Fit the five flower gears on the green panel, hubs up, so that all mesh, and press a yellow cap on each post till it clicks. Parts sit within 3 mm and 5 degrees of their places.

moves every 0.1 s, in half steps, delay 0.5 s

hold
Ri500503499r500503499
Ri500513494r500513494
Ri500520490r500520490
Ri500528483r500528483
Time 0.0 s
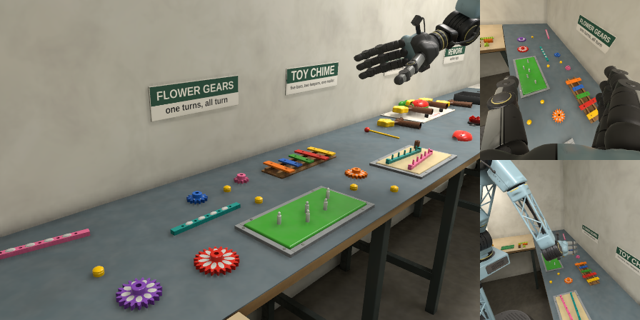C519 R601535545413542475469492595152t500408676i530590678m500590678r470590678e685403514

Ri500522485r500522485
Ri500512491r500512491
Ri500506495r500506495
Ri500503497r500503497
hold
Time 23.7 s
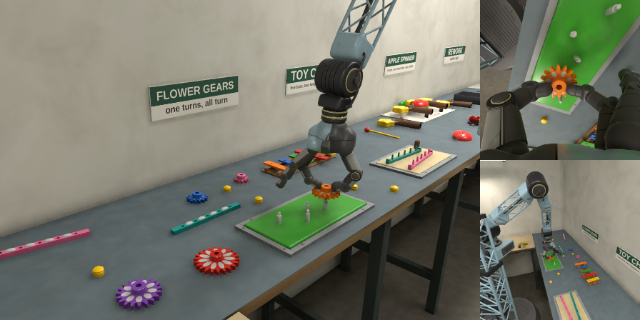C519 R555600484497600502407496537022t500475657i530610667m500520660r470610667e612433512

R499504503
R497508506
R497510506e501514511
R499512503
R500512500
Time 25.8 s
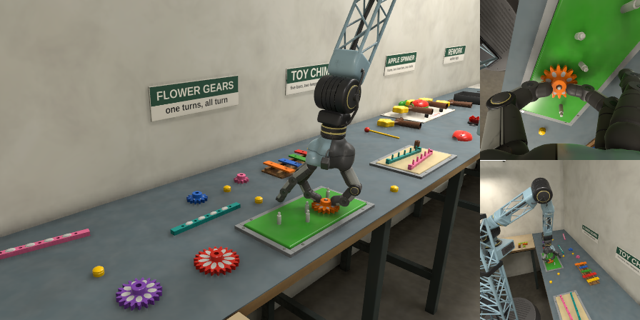C519 R555609484497600501407496537022t500475657i530610667m500520660r470610667e608442517

R500496500t500499500m500500501
Rm500501500
R500496500t500499500m500501500
R499492498t500499500m500501500
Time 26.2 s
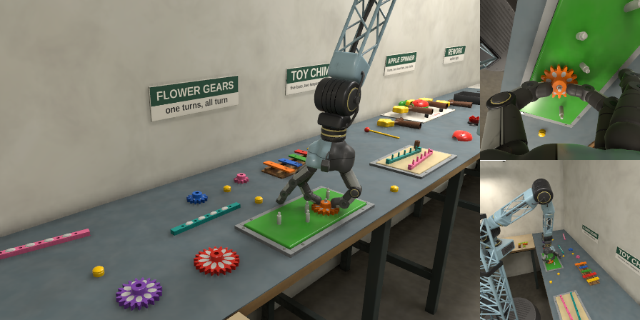C519 R555610484497600501407496537022t500475657i530610667m500520660r470610667e608442517

R499472498t500498500m500502500
R496450502500502500500t500495500i500503498m500506500r500503498e525460482
R484444520503512505500t500496500i500508495r500508495
R463452538507522512500t500501500i500509494m500501499r500509494
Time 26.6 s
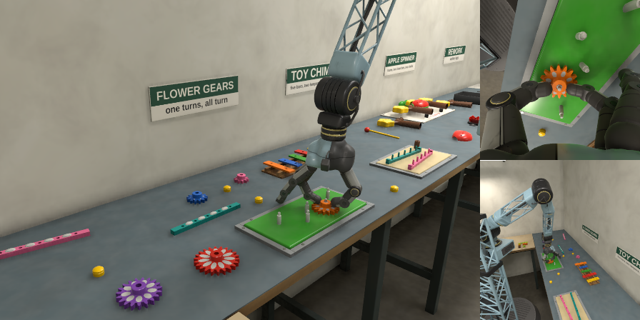C519 R555610484497600501407496537023t500474658i530610667m500521661r470610667e608442517

R450470551508530516500t500500501i500509494m500501499r500509494
R447484553509532518500i500507494r500507494
R446492556510534519500i500505496m500501500r500505496e501508506
R446494556509534520500e506516515
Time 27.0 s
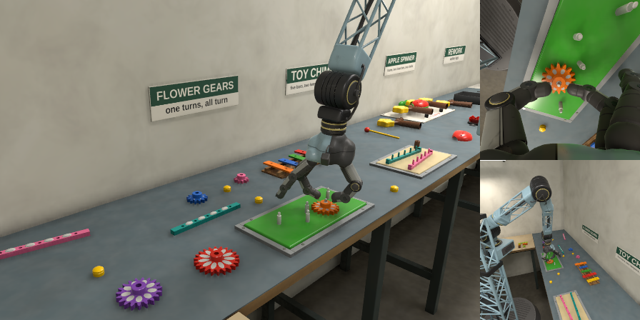C519 R555605484497600502408496538028t500473657i530610667m500523660r470610667e610437515

R448496555509532520500i500504496r500504496e512524523
R448494555508532523500i500502498r500502498e514530526
R447496553508532523500e517536532
R446494556505532522500i500503497r500503497e514538531
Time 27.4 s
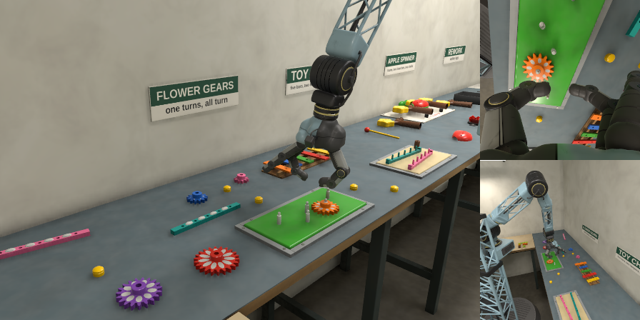C519 R546598493488599508417486554032t500471658i530623659m500526660r470623659e612432511

R446500556497532511500e496530518
R441502559489532501500e477526508
R439506560483532493500e476538515
R441506559481534490500e480550522
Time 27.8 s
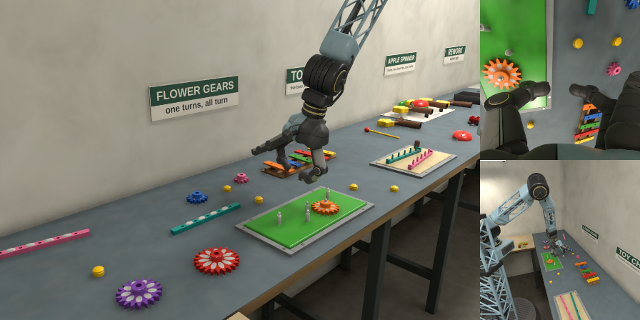C519 R534597506476595518437470572033t500471658i530622659m500527660r470622659e615438516

R445506559483534489500e479560525
R442504556483532489500
R442506556484532486500
R443510555484532486500
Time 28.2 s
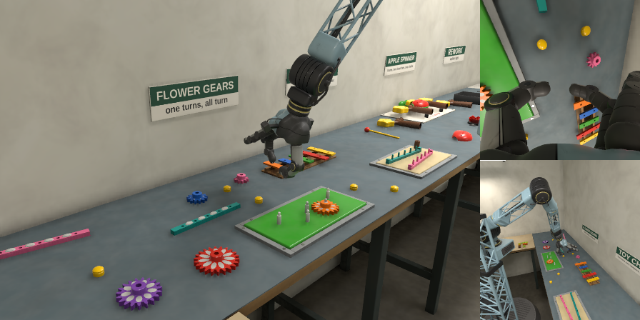C519 R524596516475594521454469583033t500471658i530622659m500527660r470622659e613442519

R448526551486530487500
R454540545489526488500
R472548529495516491500
R486546512
